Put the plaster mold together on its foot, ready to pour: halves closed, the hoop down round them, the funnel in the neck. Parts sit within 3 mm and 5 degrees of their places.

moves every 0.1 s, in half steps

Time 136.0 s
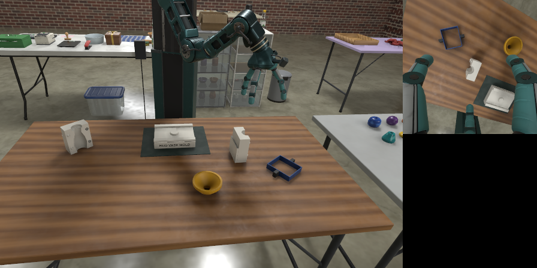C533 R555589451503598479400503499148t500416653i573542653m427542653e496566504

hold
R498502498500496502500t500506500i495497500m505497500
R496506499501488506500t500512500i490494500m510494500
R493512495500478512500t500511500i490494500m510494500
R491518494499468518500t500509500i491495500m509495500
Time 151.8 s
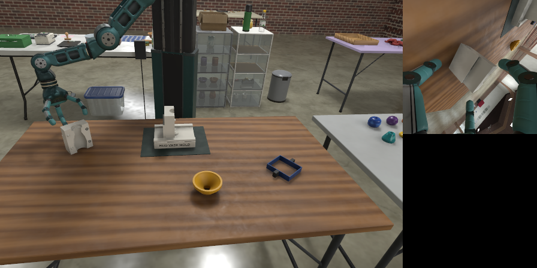C533 R374632466555564447546423455121t500431653i560534652m440534652e407561517

R522528476
R519524480
R517520485
R514516487
R509510492
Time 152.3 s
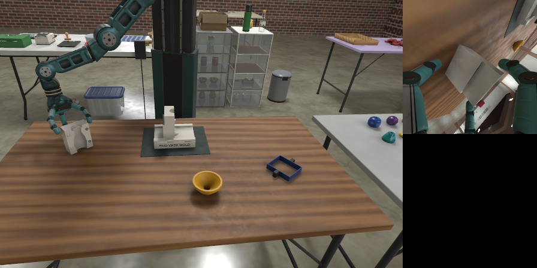C533 R379638461555564447546424455121t500431653i560534652m440534652e408560513

hold
hold
hold
Rt500519501i483490501m517490501
Rt500525501
Rt500520503i483490501m517490501
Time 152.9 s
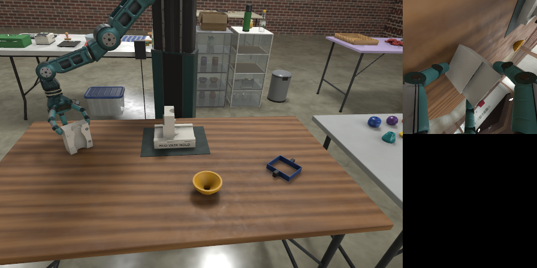C533 R379638461555564447546424455098t500446654i551529653m448530653e408560513

Rt500516502i483490499m517490499
Rt500515501
Rt500517500
Rt500518499
R500500500t500518498
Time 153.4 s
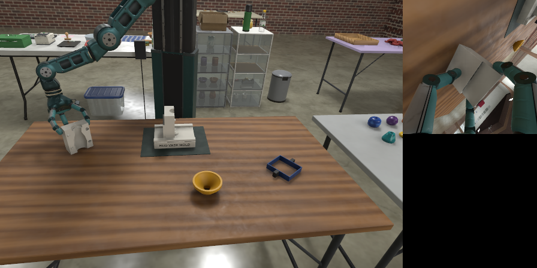C533 R379638461555564447546424455078t500474655i550529653m449529653e408560513

Rt500516497
hold
hold
hold
R498484500
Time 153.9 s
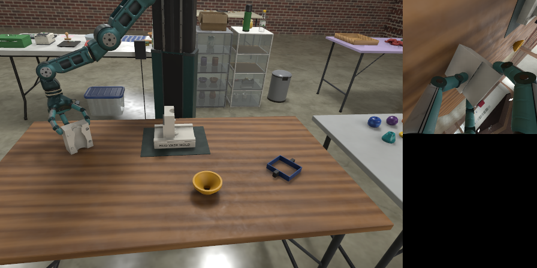C533 R379638461555565447546424455070t500487653i550529653m449529653e408560513

R500468500
R500460498
R500460500
R500472502
hold
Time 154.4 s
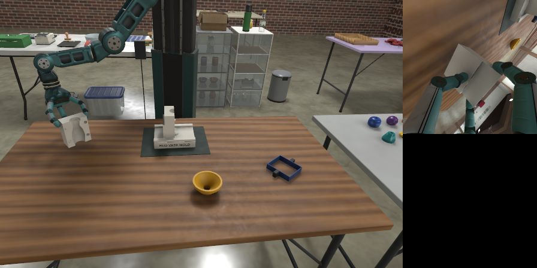C533 R379630461554565447546424454069t500487653i550529653m449529653e412564515

hold
hold
R516494497500506500500
R538488495500514500500
R568482495500524498500
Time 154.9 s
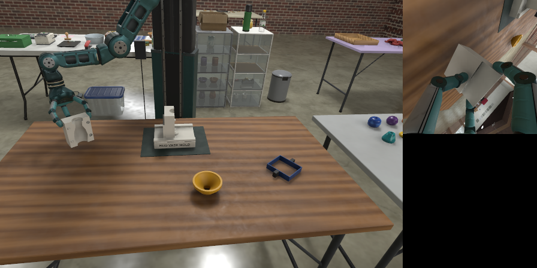C533 R384629460550565443543424451069t500487653i550529653m449529653e417568517

R590476493498532498500
R606474492498536498500
R610470490497540496500
R610468488499540496500
R610468490499540496500
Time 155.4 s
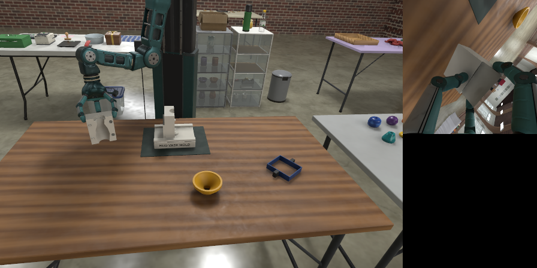C533 R412622457528565430522424438069t500487653i550529653m449529653e445582529

R610470490498540498500
R612470489497540496500
R612470489497540496500
R610472490497542496500
R610474490495542497500
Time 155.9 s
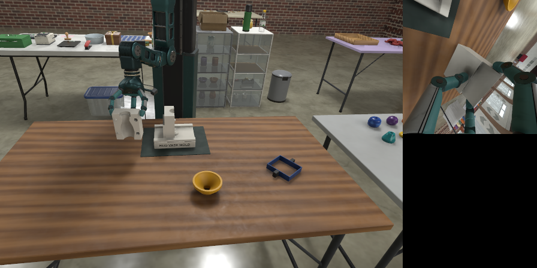C533 R441615454500565424496424435069t500487653i550529653m449529653e461584545

R612476489495542497500
R612480491497542496500
R615482493497544496500
R615486495497544496500
R616492499497546496500
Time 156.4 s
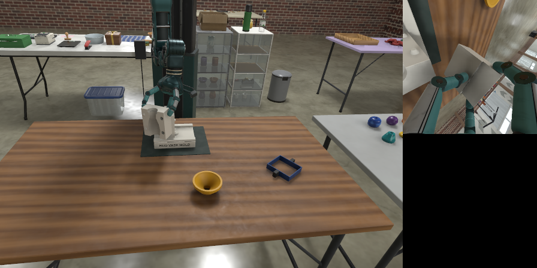C533 R471611452470563429470423444069t500487653i550529653m449529653e460584542

R617496505497548496500
R612500514497550496500
R602504526497552496500
R588508536498552498500
R568510546498552498500
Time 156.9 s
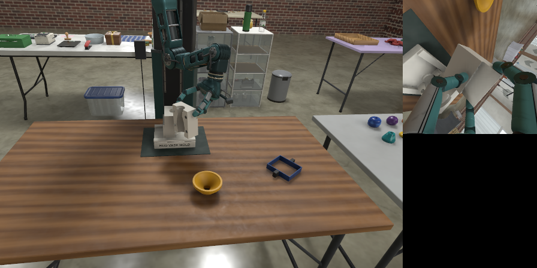C533 R498612458441562449447422467069t500487653i550529653m449529653e475581527

R547514556497554496500
R520518565498554498500
R499522569498552498500
R478528565498544500500
R466532555500536500500
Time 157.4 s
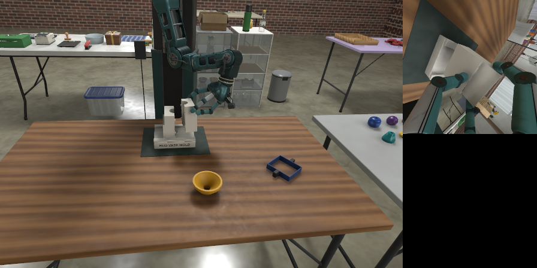C533 R499619476424562479437422495069t500487653i550529653m449529653e480580526

R469532532500522502500
R480528512
R490516502
R498504500500500500500
hold
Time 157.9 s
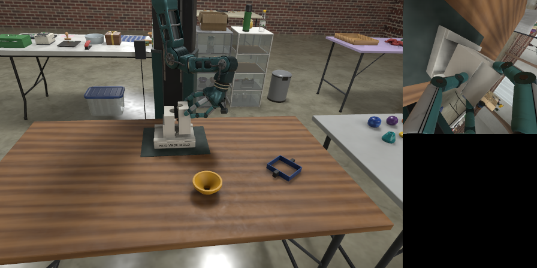C533 R495624479423562484437422499069t500487653i550529653m449529653e477581529

hold
R498502500
R498508500500500502500
R498510500
R500508500
R499508504
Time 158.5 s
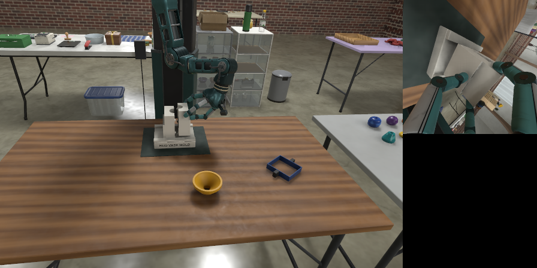C533 R495626479423562485438422499069t500487653i550529653m449529653e477581529

R498508509
R497506505500500502500
R498506498504500501500
R497506493509500502500
R496504489511500502500
